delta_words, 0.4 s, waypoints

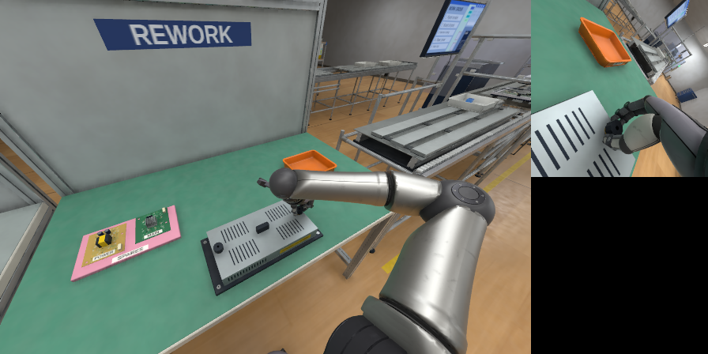R 108 442 374, 0 100 0, 76 0 65, 20, tips 12 22 105, 20 55 105, 5 55 105, -8 34 55. Base. Camera 1307, 0 63 77, 100 0 0

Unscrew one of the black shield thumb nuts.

R right 1 up 1 ccw 52 close 17t501519494i499491498m500493498r500500497 B500500500
